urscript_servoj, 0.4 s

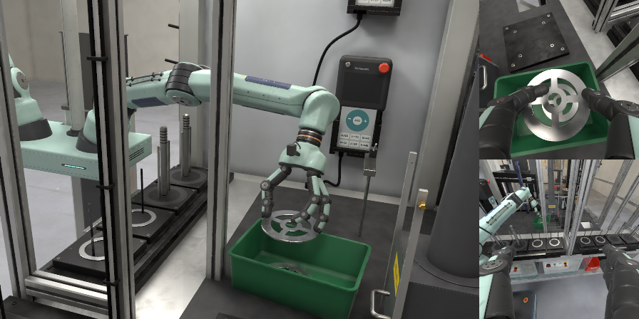R joints -17 4 -5 101 22 74 -17, 507 -17 492, 13 86 -49, 99 -16 -1, 152, tips 0 -92 177, 15 90 178, -15 90 178. L joints 50 55 -72 43 49 112 -56, 411 891 133, 52 -11 -85, -26 -96 -4, 81, tips 0 53 177, 15 -27 175, -15 -74 177. Torso joints 518. Camera 1321 1021 596, -91 -25 -34, -29 96 5
servoj([-0.3025, 0.0751, -0.0899, 1.7615, 0.3805, 1.2983, -0.2924]) # right
rq_move(0) # right
set_thumb([0.000, -0.092, 0.177]) # right
set_index([0.015, 0.090, 0.178]) # right
set_middle([-0.015, 0.090, 0.178]) # right
servoj([0.8755, 0.9643, -1.2525, 0.7525, 0.8471, 1.9602, -0.9770]) # left
rq_move(120) # left
set_thumb([0.000, 0.053, 0.177]) # left
set_index([0.015, -0.027, 0.175]) # left
set_middle([-0.015, -0.074, 0.177]) # left
set_torso([0.518])

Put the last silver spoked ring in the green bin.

servoj([-0.3019, 0.0748, -0.0903, 1.7631, 0.3814, 1.2983, -0.2944]) # right
servoj([0.8610, 0.9864, -1.2923, 0.7777, 0.9078, 1.9340, -0.9684]) # left
rq_move(144) # left
set_thumb([0.000, 0.029, 0.174]) # left
set_middle([-0.015, -0.041, 0.179]) # left
